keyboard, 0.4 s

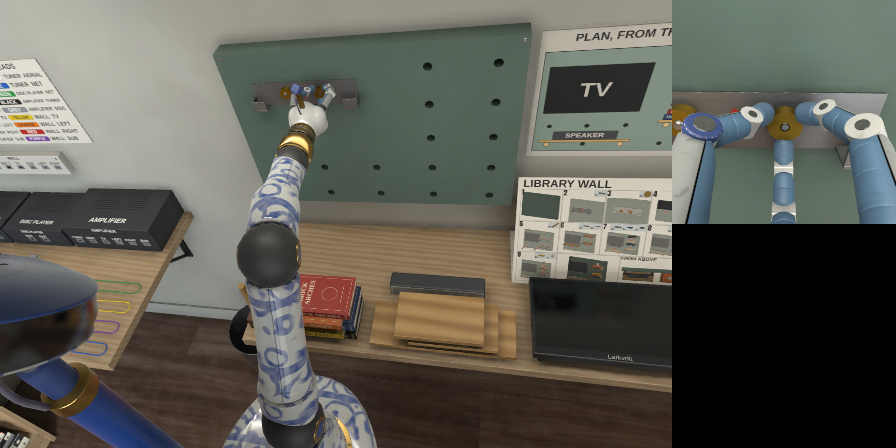R -156 628 1011, 22 -1 98, 85 49 -19, 23, tips 0 -18 146, 16 10 146, -20 11 146. Base. Camera 1186, -13 73 67, 98 18 0

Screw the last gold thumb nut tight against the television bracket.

> i7 j31 x16 thumb 0 2 -2 index -4 -3 -3 middle 3 -2 -3
